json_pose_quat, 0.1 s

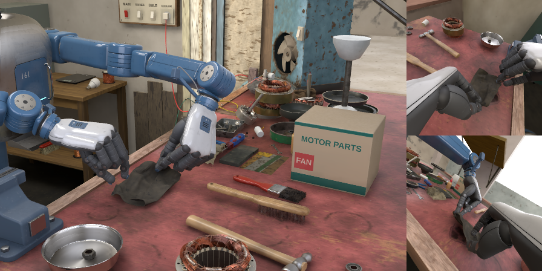R 665 -376 932, 36 17 -92, 91 17 39, 5, tips 21 48 177, 22 87 179, 9 62 106, -14 57 94, -30 55 85. L 757 -278 927, -65 -3 -76, -46 81 36, 0, tips 22 -53 177, 32 -70 178, 9 -64 89, -14 -61 79, -31 -59 72. Camera 1199 -1400 1452, -27 90 -34, 96 28 0
{"right": {"position": [0.665, -0.376, 0.932], "rotation": [0.088, 0.619, 0.759, 0.183], "gripper": 0.005, "thumb": [0.021, 0.048, 0.177], "index": [0.022, 0.087, 0.179], "middle": [0.009, 0.062, 0.106], "ring": [-0.014, 0.057, 0.094], "little": [-0.030, 0.055, 0.085]}, "left": {"position": [0.757, -0.278, 0.927], "rotation": [0.333, 0.293, -0.892, -0.093], "gripper": 0.000, "thumb": [0.022, -0.053, 0.177], "index": [0.032, -0.070, 0.178], "middle": [0.009, -0.064, 0.089], "ring": [-0.014, -0.061, 0.079], "little": [-0.031, -0.059, 0.072]}}

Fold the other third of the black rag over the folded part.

{"right": {"position": [0.662, -0.374, 0.917], "rotation": [0.106, 0.622, 0.752, 0.192], "thumb": [0.021, 0.047, 0.177], "index": [0.023, 0.087, 0.179], "middle": [0.008, 0.062, 0.105], "little": [-0.030, 0.055, 0.084]}, "left": {"position": [0.757, -0.278, 0.928], "rotation": [0.333, 0.292, -0.891, -0.094], "thumb": [0.023, -0.076, 0.169], "index": [0.028, -0.051, 0.170], "little": [-0.030, -0.059, 0.072]}}
